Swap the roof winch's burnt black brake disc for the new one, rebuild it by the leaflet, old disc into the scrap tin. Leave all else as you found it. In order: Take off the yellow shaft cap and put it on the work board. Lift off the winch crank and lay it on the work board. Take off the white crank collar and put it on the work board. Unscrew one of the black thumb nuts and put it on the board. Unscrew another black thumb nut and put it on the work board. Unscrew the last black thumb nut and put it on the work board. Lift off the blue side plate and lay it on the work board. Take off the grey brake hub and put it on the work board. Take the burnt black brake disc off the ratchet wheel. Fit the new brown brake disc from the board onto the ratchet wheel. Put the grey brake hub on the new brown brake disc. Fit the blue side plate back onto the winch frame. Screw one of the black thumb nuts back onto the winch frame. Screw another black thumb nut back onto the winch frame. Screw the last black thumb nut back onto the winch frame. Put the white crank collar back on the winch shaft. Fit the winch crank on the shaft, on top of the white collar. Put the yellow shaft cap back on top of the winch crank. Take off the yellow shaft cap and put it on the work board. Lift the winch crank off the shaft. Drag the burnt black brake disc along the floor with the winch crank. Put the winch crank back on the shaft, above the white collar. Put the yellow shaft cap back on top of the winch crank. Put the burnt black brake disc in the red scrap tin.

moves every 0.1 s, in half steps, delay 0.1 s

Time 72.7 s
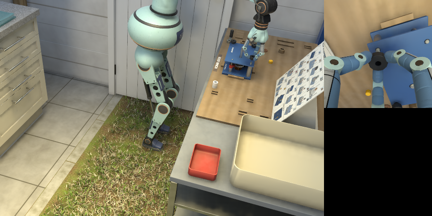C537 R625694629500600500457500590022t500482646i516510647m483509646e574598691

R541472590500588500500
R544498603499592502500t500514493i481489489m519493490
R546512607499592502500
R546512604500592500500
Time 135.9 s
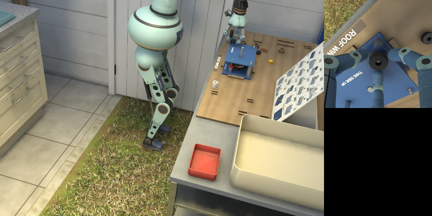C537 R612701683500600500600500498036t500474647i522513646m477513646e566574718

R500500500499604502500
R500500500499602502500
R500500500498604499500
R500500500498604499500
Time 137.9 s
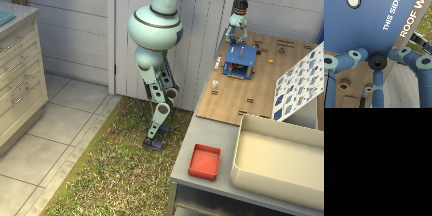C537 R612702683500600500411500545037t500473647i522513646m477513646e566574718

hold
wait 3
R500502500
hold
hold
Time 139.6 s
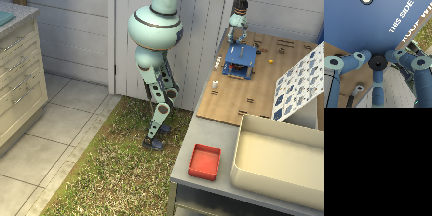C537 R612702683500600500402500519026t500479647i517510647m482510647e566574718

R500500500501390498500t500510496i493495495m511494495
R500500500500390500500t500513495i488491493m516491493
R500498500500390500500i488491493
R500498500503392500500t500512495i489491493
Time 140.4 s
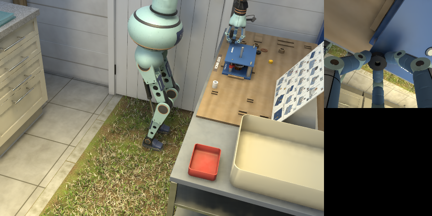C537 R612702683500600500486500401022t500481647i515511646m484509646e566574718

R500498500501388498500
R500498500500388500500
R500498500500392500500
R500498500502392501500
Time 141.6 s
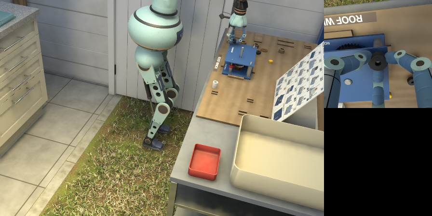C537 R612702684500600500572500570022t500481647i515511646m484510646e566574718

R498498499500390500500i490489494
R498498499500390500500
R498498499500392500500
R498498499500390500500
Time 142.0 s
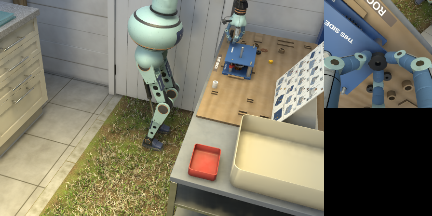C537 R612702684500600500498500600022t500481647i515511646m484510646e566574718

R498498499500398500500
R500498497500436500500
R500498497500476500500
hold
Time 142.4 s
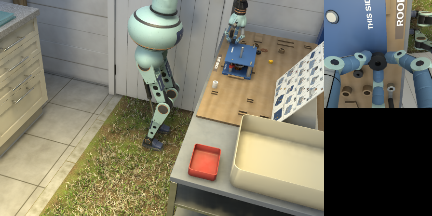C537 R612702684500600500435500576022t500481647i515511646m484510646e566574718

hold
R501498498500502500500t500509496i493492496m510493495
R501500498500504500500t500503499i497497499m504498499
R500500497500508500500t500499500i501500500m499500500
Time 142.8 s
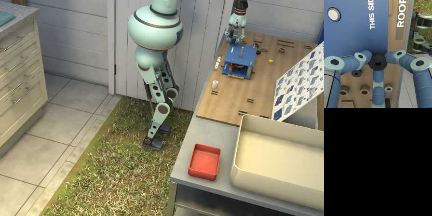C537 R612702684500600500434500575022t500481647i515511646m484510646e566574718

R498500499500518500500t500497500i503501500m497501500
R500500500500552500500t500495500i504502500m496502500
R500500500499586502500t500493500i507502500m494502500
R500500500499602502500t500495500i505501500
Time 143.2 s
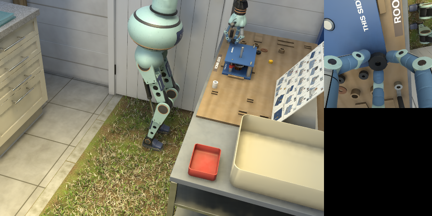C537 R612701683500600500457500590030t500477647i519513647m480512647e566574718

R500500500500604500500m497501500
R500500500500604500500
R500500500499604502500
R500500500499602502500
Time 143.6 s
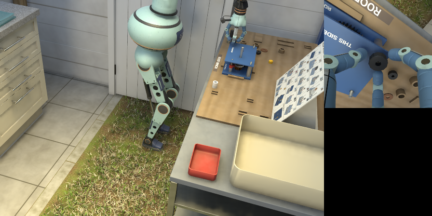C537 R612701683500600500533500594038t500473647i523513647m477513647e566574718

R500500500500602500500
R500500500500604500500
R500500500500604500500
R500500500499604502500
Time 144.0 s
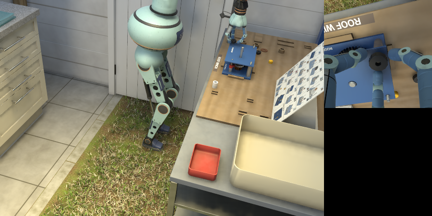C537 R612701683500600500590500544038t500473647i523513647m477513647e566574718

R500500500499604502500
R500500500500602500500
R500500500498604499500
R500500500499604502500
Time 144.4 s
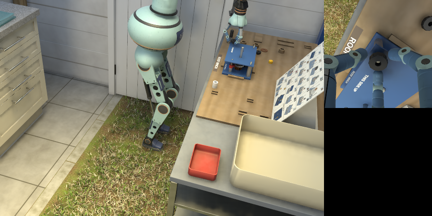C537 R612701683500600500595500468038t500473647i523513647m477513647e566574718

R500500500500602500500
R501500498500604500500
R500500500500604500500
R500500500499606502500
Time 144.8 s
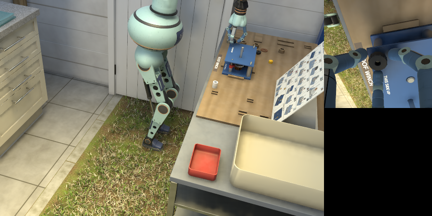C537 R612701683500600500554500416038t500473647i523513647m477513647e566574718

R500500500499604502500
R500500500497602500500
R500500500498602499500
R500500500500604500500
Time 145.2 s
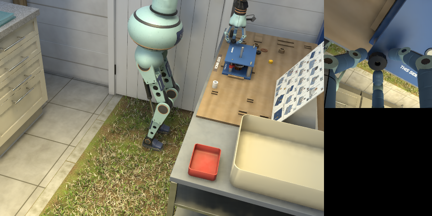C537 R612701683500600500470500405038t500473647i523513647m477513647e566574718

R500500500500604500500
R500500500499604502500
R500500500499602502500
R500500500499602502500
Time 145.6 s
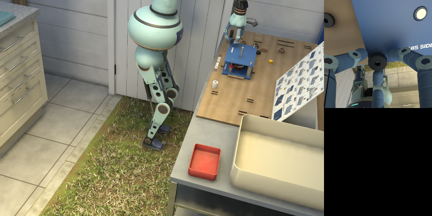C537 R612701683500600500416500445038t500473647i523513647m477513647e566574718

R500500500498604499500
R500500500498604499500
R500500500499596502500
R500500500499560502500
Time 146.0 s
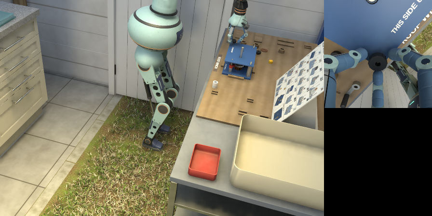C537 R612701683500600500404500528038t500473647i523513647m477513647e566574718

R500500500500522500500
hold
hold
Rt500506500i496497500m505497500
R500500500500498500500
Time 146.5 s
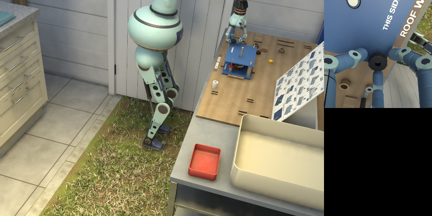C537 R612701683500600500411500545038t500473647i523513647m477513647e566574718

R500500500500496500500t500506500i496497500m505497500
R500500500500494500500t500506500i495497500m505497500
R500500500500486500500t500503500i495498500m505497500
R500500500500472500500t500500499i495498500m501500499
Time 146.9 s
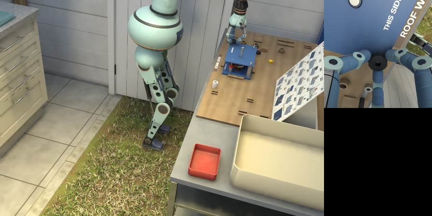C537 R612701683500600500410500543026t500479647i518510647m481511647e566574718

R499500502500440500500t500504498i497498498m505498497
R500500500500408500500t500509497i493495496m511495495
R500500500500392500500t500513495i488492493m516493493
R500500500503390500500t500513494i487491492m516493492
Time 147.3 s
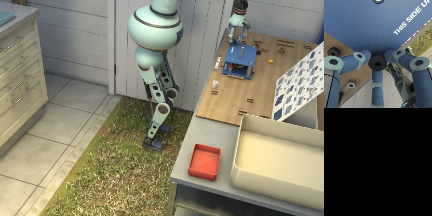C537 R612701683500600500401500511024t500479647i516510647m482509647e566574718

R500500500503390500500
R498498499500390500500t500512495m515493493
R498498499500388500500
R498498499501392498500
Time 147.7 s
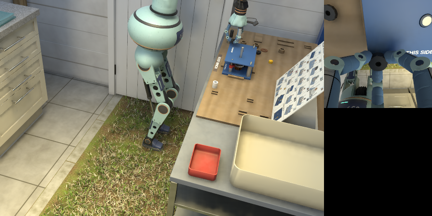C537 R612702684500600500432500427022t500481647i516510646m483509646e566574718

R498498499501390498500
R500498500500390500500
R500498500500388500500i487491493m515495493
R501498498501390498500
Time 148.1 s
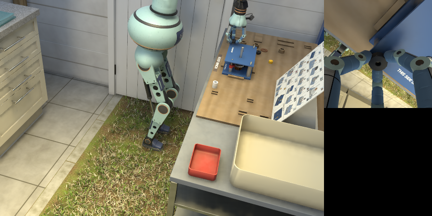C537 R612701684500600500507500400022t500481647i516509646m483509647e566574718

R501498498501390498500
R501498498500392500500
R501498498500390500500
R501500498500388500500
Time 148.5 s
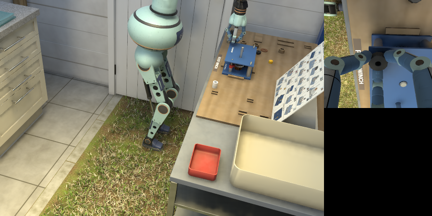C537 R612701684500600500578500437022t500481647i517509646m483509647e566574718

R500498500500390500500
R500498500500390500500
R500500500502392501500
R500498500502390501500
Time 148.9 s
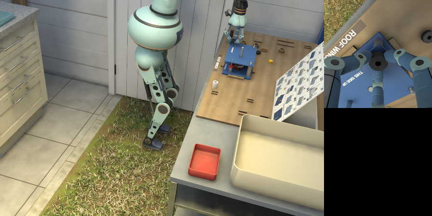C537 R612701683500600500599500515022t500481647i517509646m484509647e566574718

R500498500501390498500
R500498500501390498500
R500498500500390500500
R500498500500390500500
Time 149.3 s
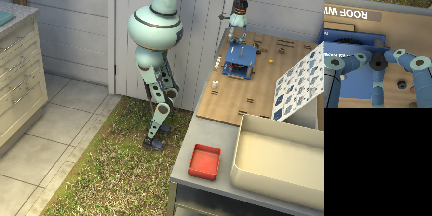C537 R612701683500600500556500583022t500481647i517510647m483509647e566574718

R500498500500388500500
R500498500500390500500i487490492
R499498502501392498500
R499498502503396500500
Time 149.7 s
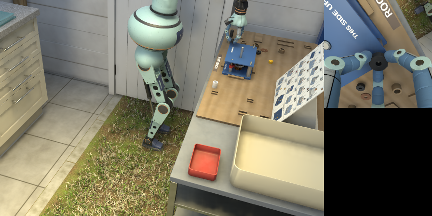C537 R612701683500600500487500599022t500481647i517510647m483509647e566574718

R500498500500434500500
R500498500500478500500
R497498500500496500500
hold
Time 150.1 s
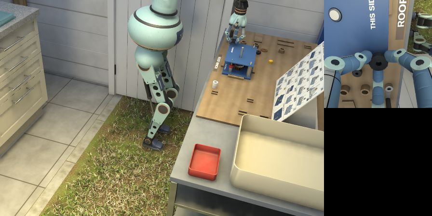C537 R613701683500600500434500575022t500481647i517509646m484510647e566574718

Rt500509496i490492494m511496495
R498500499500502500500t500503499i496497499m504499499
R500500500500504500500t500499500i501501500m499501500
R499500502500508500500t500497500i503502500m498501500
